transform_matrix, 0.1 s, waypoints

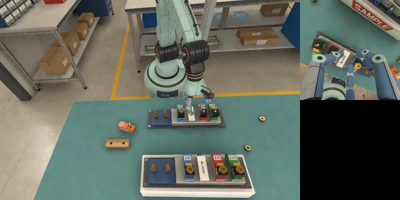R 391 103 150, 23 5 -97, 0 -100 -5, 36, tips 0 -26 146, 23 13 147, -22 13 147. Base. Camera 857 -22 758, -65 -8 -76, -3 100 -8
matrix: 0.972 -0.002 0.234 0.391 -0.014 -0.999 0.051 0.103 0.234 -0.053 -0.971 0.150; gripper: 0.036; thumb: 0.000 -0.026 0.146; index: 0.023 0.013 0.147; middle: -0.022 0.013 0.147
base: 0.000 0.000 0.000

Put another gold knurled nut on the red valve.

matrix: 0.947 0.125 0.296 0.398 0.106 -0.991 0.079 0.116 0.303 -0.043 -0.952 0.148; gripper: 0.037; thumb: 0.000 -0.027 0.146; middle: -0.023 0.014 0.147
